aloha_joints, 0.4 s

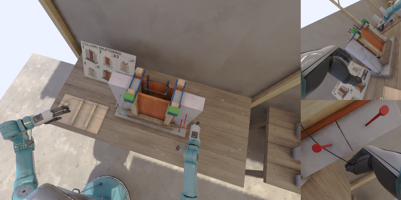R joints 81 66 -49 84 45 -35 14, 749 -495 206, 56 -25 -79, 83 16 54, 0, tips 14 44 124, 23 49 125, 5 48 125. L joints 76 45 0 122 78 -87 2, 555 236 364, 50 -28 -82, -57 61 -56, 66, tips 15 -6 125, 21 -87 126, 4 -87 126. Torso joints 96. Base. Camera 460 -259 1203, 35 8 -93, 29 -96 2
[1.323, 0.777, 0.001, 2.132, 1.356, -1.516, 0.036, 0.69, 0.015, -0.006, 0.125, 0.021, -0.087, 0.126, 0.004, -0.087, 0.126, 1.420, 1.149, -0.859, 1.459, 0.783, -0.612, 0.253, 0.00, 0.014, 0.044, 0.124, 0.023, 0.049, 0.125, 0.005, 0.048, 0.125, 0.096, 0.000, 0.000, 0.000]

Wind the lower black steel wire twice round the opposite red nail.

[1.323, 0.777, 0.001, 2.132, 1.356, -1.516, 0.037, 0.69, 0.015, -0.005, 0.125, 0.021, -0.087, 0.126, 0.005, -0.087, 0.126, 1.312, 1.179, -0.815, 1.672, 0.262, -0.639, 0.353, 0.00, 0.016, 0.059, 0.118, 0.020, 0.038, 0.121, 0.005, 0.043, 0.123, 0.096, 0.000, 0.000, 0.000]
